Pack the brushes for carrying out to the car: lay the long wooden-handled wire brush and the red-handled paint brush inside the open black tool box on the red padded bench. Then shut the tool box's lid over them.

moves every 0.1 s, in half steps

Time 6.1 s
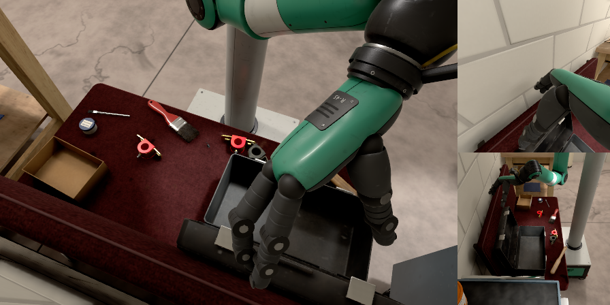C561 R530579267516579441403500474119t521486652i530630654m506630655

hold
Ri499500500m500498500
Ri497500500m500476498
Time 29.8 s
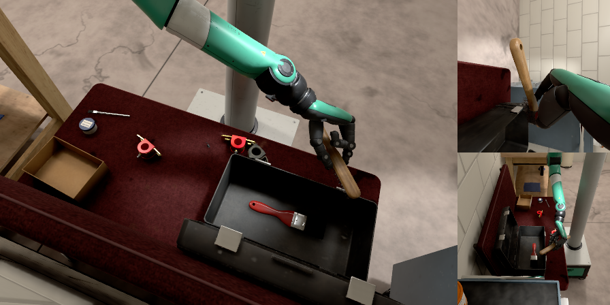C561 R574664336520564426597496523011t522536653i524581654m509556578

R478500457501538502500
R479504461501538502500
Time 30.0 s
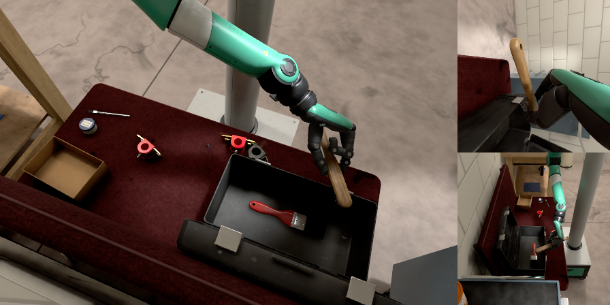C561 R571664331510565424599496510011t522536653i524581654m509556578

R480506463500536500500
R481506466500536500500
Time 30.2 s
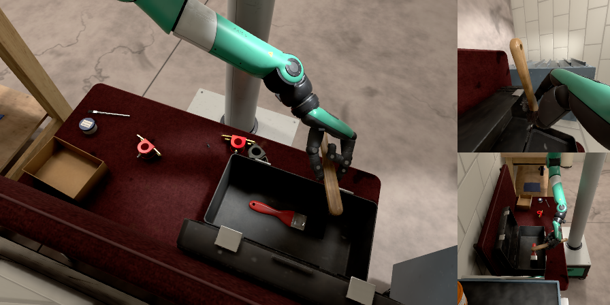C561 R568664327500565424600496496011t522536653i524581654m509556578

R483506470501536502500
R484508472503536501500
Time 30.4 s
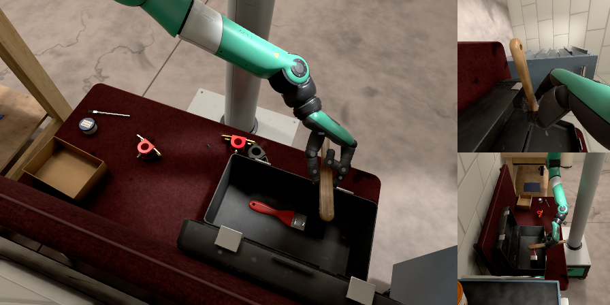C561 R565665324489565425598496483011t522536653i524581654m509556578

R484510474503536501500
R486510478503536501500
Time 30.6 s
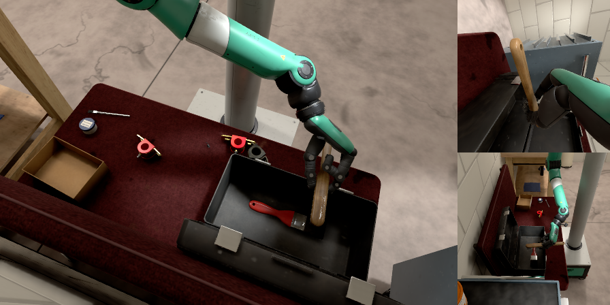C561 R563666321479566428595497470011t522536653i524581654m509556578

R487510481503536501500
R487508481503536501500
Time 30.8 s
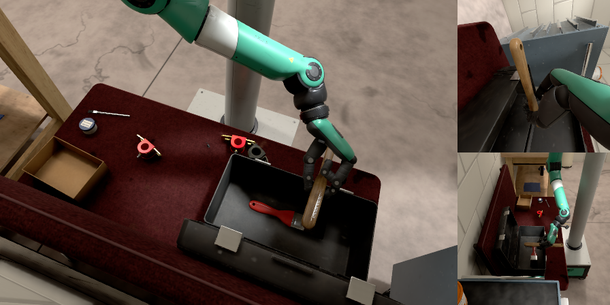C561 R561667319470567432590497457011t522536653i524581654m509556578

R486508484503536501500
R486508484502536499500
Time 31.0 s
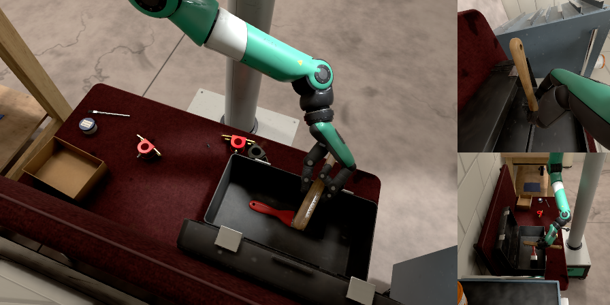C561 R559668317461567438583498445011t522536653i524581654m509556578

R488508485502536499500
R486506486502534499500
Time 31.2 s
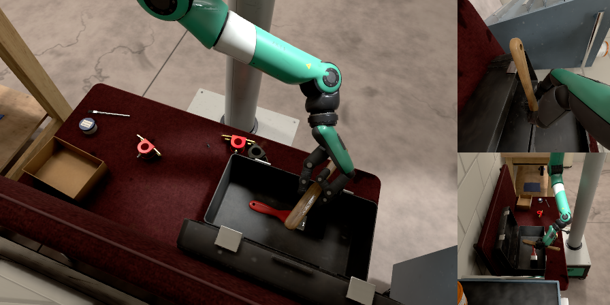C561 R557669316453568444575497434011t522536653i524581654m509556578

R487506488504532499500
R490506491503526497500t503519495
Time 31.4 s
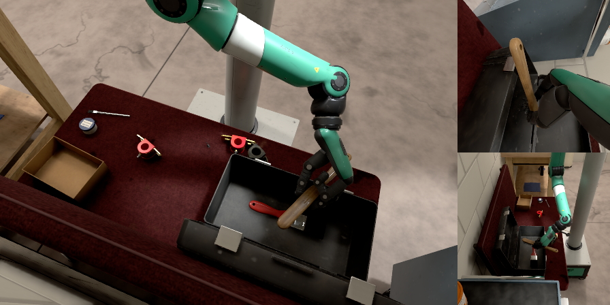C561 R555670315447569451566498425011t522536653i524581654m509556578

R494504494501520497500
R494500496500512500500
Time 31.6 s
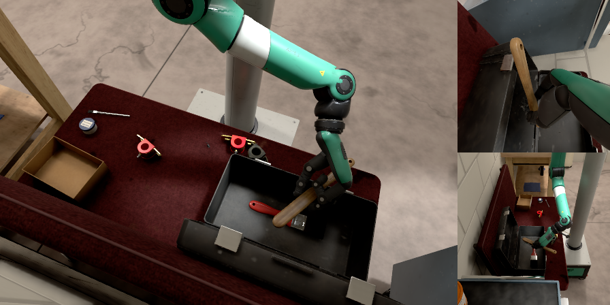C561 R554670314444570456560498420011t522536653i524581655m509556578

hold
R500500500
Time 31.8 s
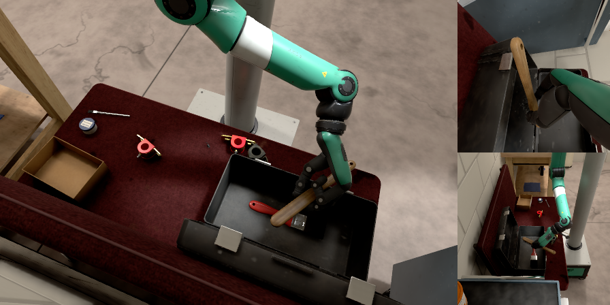C561 R554670314443570457559498419011t522536653i524581655m509556578

hold
hold
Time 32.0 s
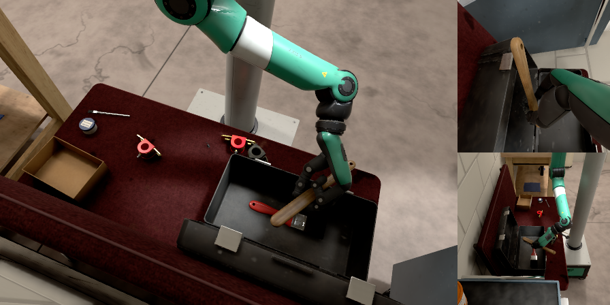C561 R554670314443570457559498419011t522536653i524581655m509556578

R497500497501508497500
R492504495502516493500
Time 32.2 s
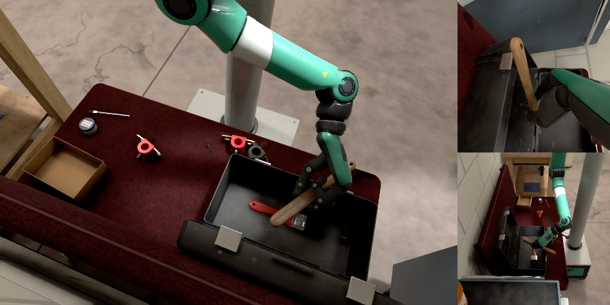C561 R553670314443570458557498418011t522536653i524581655m509556578

R489506493501522491500
R487506492501524491500
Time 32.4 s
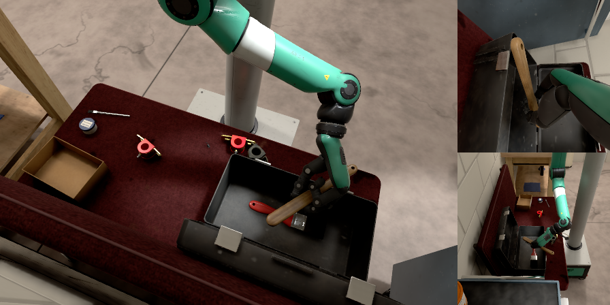C561 R552671313442573463550496413011t522536653i524581655m509556578

R487506492501526491500
R487508492501526491500
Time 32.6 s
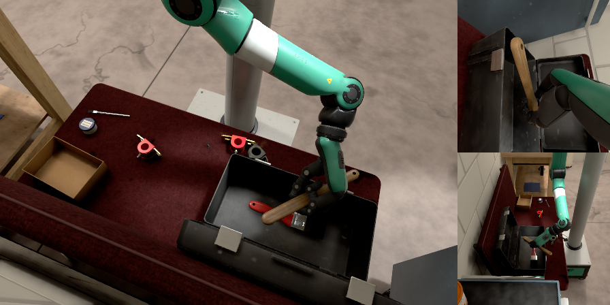C561 R551672313441575469541495409011t522536653i524581655m509556578

R487508492501526491500
R487508492501526491500
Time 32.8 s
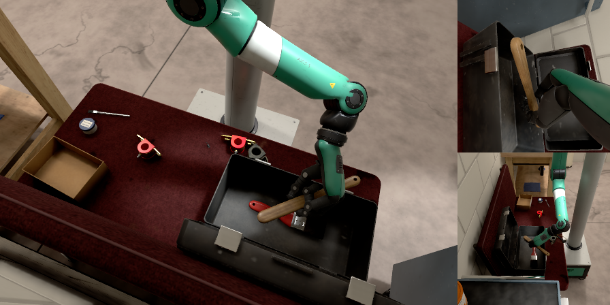C561 R549673312441577476532494405011t522536653i524581655m509556578

R487508492501526491500
R486508490501526491500
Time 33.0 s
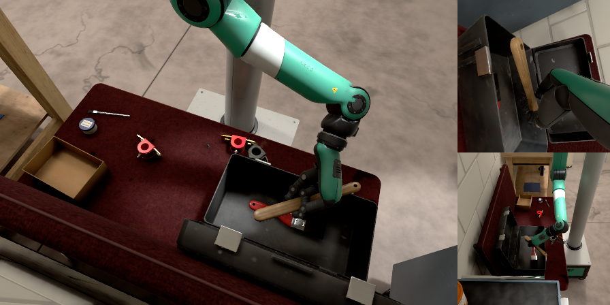C561 R548675311442579482522494403011t522536653i524581655m509556578

R484510491501526491500
R484512491499526492500
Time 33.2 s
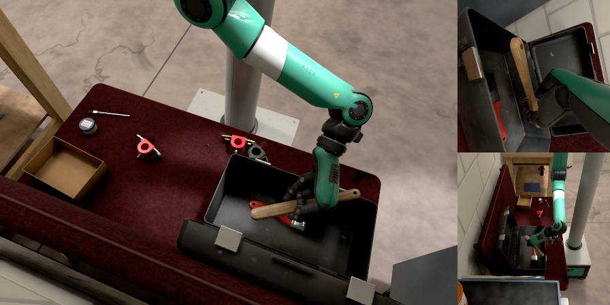C561 R546676311443582488511494401011t522536653i524581655m509556578

R487514492499526492500
R486516490499526492500
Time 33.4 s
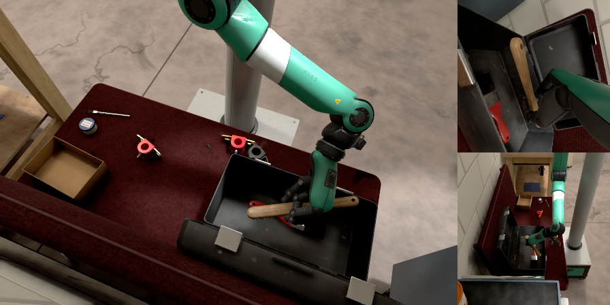C561 R544678310445583494501493400011t522536653i524581655m509556578

R484518491499526492500
R486520490499526492500
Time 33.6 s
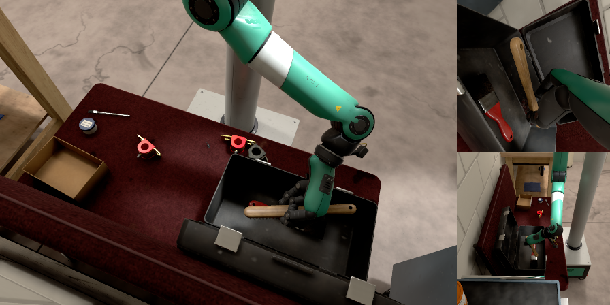C561 R542680309447585499491493401011t522536653i524581655m509556578

R485526488497526492500
R483534489497526492500
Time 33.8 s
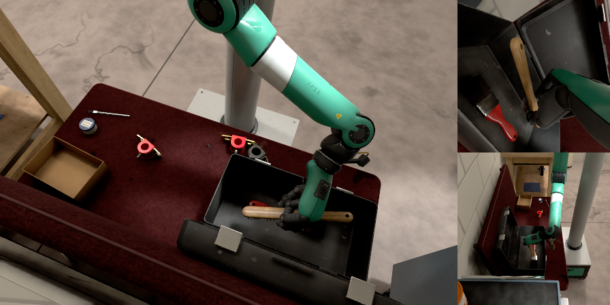C561 R541683308450587504480493402011t522536653i524581655m509556578

R484546486497524492500
R486556484498522494500
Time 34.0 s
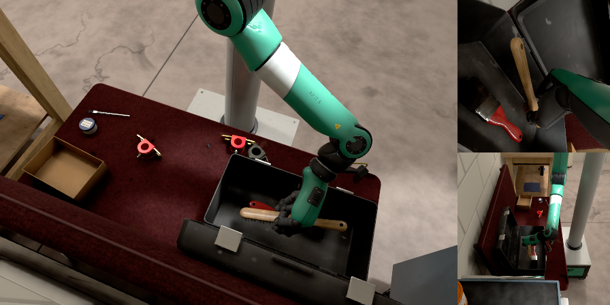C561 R539688307453588508471493405011t522536653i524581655m509556578

R491556488499514496500
R498552494
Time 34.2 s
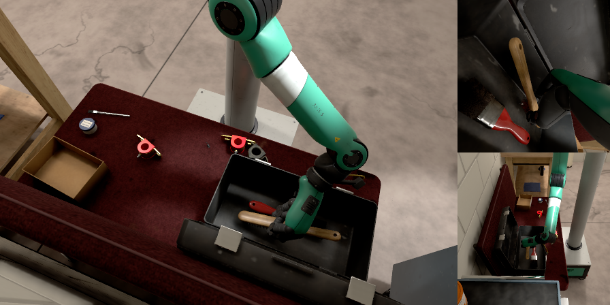C561 R538695306455589510465493407011t522536653i524581655m509556578

R500540500
R501528502
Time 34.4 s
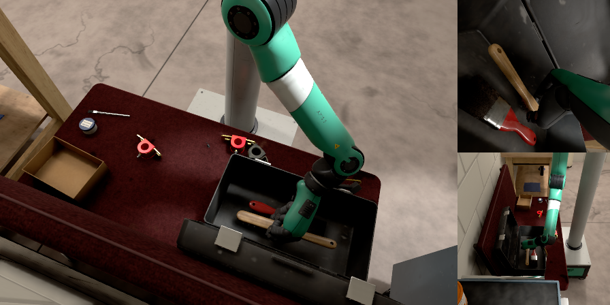C561 R538699306455589510465493407011t522536653i524581655m509556578

hold
R500504500
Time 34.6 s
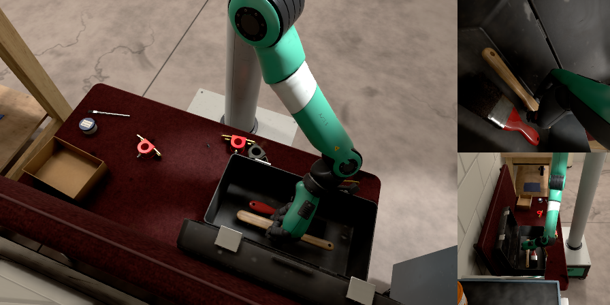C561 R538701306455589510465493407011t522536653i524581655m509556578

hold
hold
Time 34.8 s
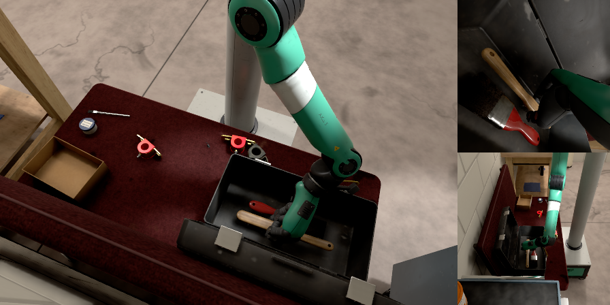C561 R538701306455589510465493407011t522536653i524581655m509556578

R498498501t502514496i501486496
Rt500505499i500495499
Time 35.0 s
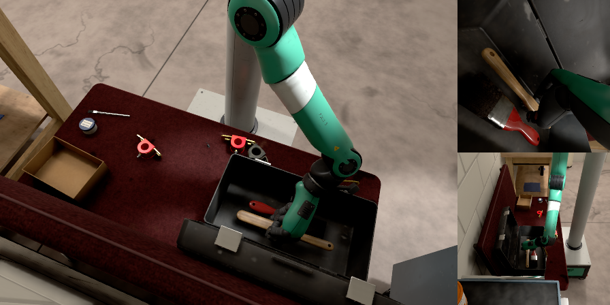C561 R538701306455589510465493407011t522536653i523581655m509556578

R499498503t500499500i500501500
Rt500499500
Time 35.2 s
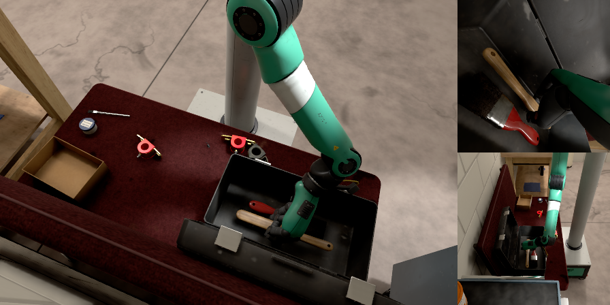C561 R538701306455589510465493407012t522536653i523581655m509556578

R500496500t500498500i500502500
R502492499t500498500i500502500
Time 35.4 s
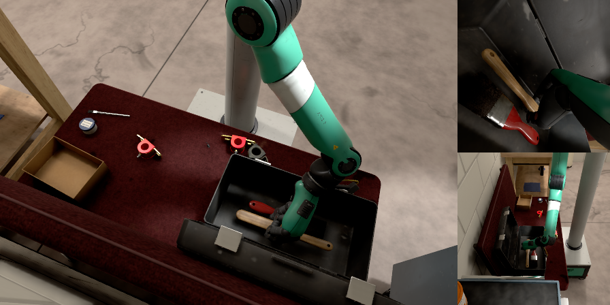C561 R538701306455589510465493407015t522534653i523583655m509556578

R501482497t500493500i499506500m500499502
R501466497t500488500i499511500m500499507
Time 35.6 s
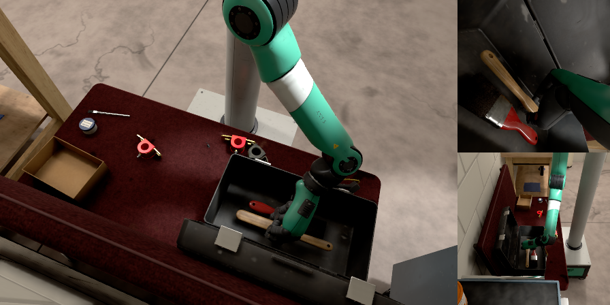C561 R538699306455589510465493407018t522532653i523585655m509556579

R503440501501498502500
R505418507499494504500i499506500m500500507
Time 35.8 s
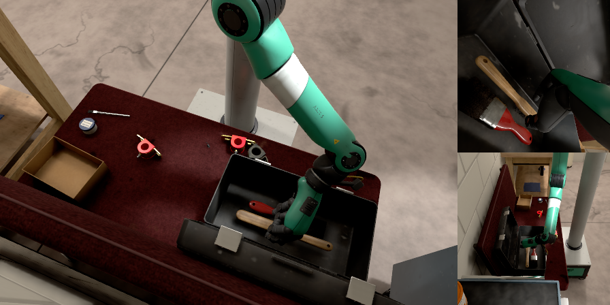C561 R538693306455589510465493406029t522524653i522593655m509555584

R505404509498490507500m500500507
R504400505499486509500m500500507
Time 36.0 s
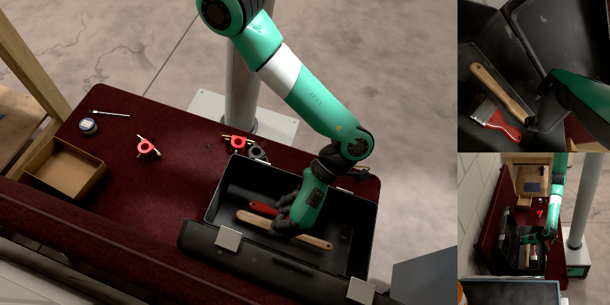C561 R539682307453588507469491405032t522522653i522594655m509555588

R504398499500482511500m500499505
R504396494498480511500
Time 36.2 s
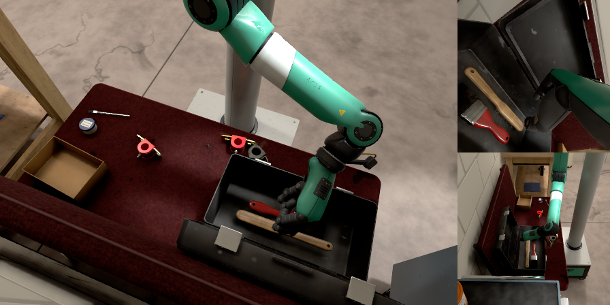C561 R539671306450586504476490403032t522522653i522595655m509555592

R502396489496478512500m500500501
R498398482496478512500
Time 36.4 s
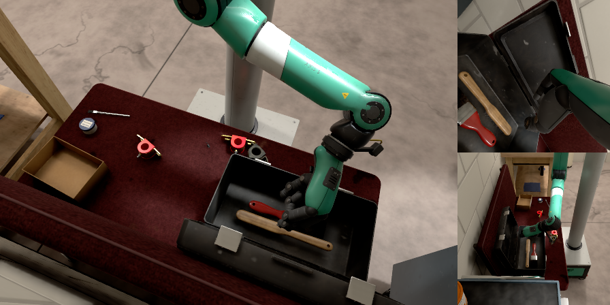C561 R539660305447585498484488402032t522522653i522595655m509554592

R498400475498476511500
R495400470498474511500
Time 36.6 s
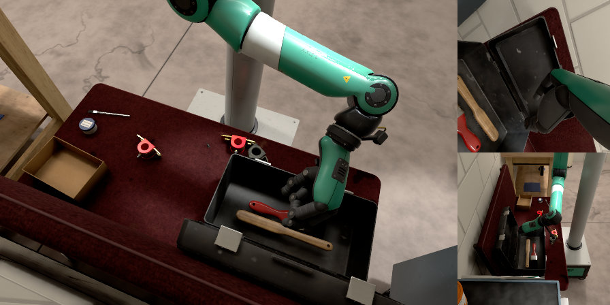C561 R539648302444583493493487401032t522522653i522595655m509554593

R492404460497472510500
R488412449498472507500
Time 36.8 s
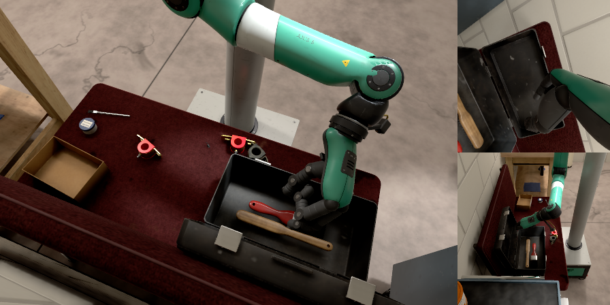C561 R538638298443581486504486401032t522522653i522595655m509554593

R485424435498472505500
R481438424498474505500
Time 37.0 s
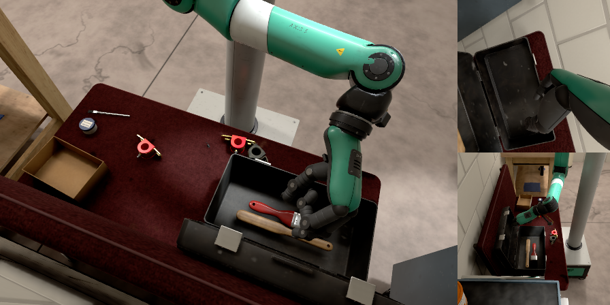C561 R536629291443580480515486402032t522522653i522595655m509554593

R477458419499476504500
R475476420499478503500
